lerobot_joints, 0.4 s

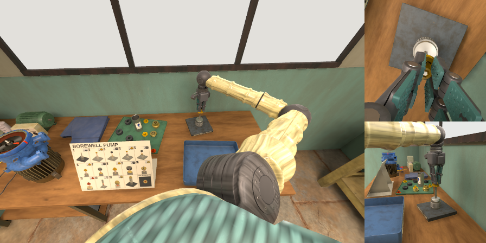R joints 130 112 51 105 75 93 -53, 430 -786 188, -1 0 -100, 77 -64 -1, 11. Torso joints 726. Base. Head -55 45. Camera 96 -89 847, 40 -57 -72, -82 -57 -1
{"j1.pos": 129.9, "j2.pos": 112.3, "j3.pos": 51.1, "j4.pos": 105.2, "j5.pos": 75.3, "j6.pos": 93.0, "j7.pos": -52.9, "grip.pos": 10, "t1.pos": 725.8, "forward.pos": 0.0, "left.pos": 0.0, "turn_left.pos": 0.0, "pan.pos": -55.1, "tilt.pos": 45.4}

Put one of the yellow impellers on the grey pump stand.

{"j1.pos": 129.6, "j2.pos": 112.2, "j3.pos": 44.9, "j4.pos": 103.0, "j5.pos": 74.3, "j6.pos": 85.9, "j7.pos": -53.4, "grip.pos": 8, "t1.pos": 725.8, "forward.pos": 0.0, "left.pos": 0.0, "turn_left.pos": 0.0, "pan.pos": -55.1, "tilt.pos": 45.4}
